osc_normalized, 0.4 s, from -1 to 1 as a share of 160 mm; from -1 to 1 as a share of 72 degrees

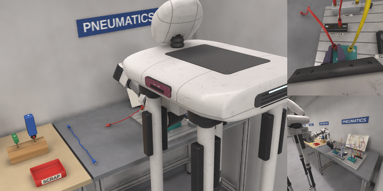R 579 -226 83, 69 18 -71, 25 -97 0, 14. Base. Camera -717 676 892, 79 -47 -39, -53 -85 -6

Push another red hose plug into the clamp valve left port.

[0.001, 0.000, -0.029, 0.000, 0.000, 0.000, 0.99, 0.000, 0.000, 0.000]
